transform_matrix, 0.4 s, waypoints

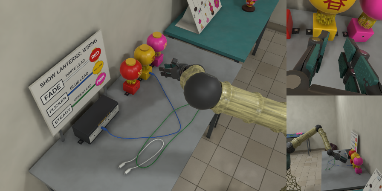R 289 -953 112, 20 -83 -52, -97 -23 0, 30. Base. Camera 924 -45 1142, -32 -58 -75, -88 47 1
matrix: 0.118 -0.973 0.199 0.289 -0.504 -0.231 -0.832 -0.953 0.856 -0.002 -0.517 0.112; gripper: 0.030
base: 0.000 0.000 0.000

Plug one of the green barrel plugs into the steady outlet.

matrix: -0.114 -0.985 -0.127 0.266 -0.668 0.171 -0.724 -0.906 0.735 0.002 -0.678 0.130; gripper: 0.033
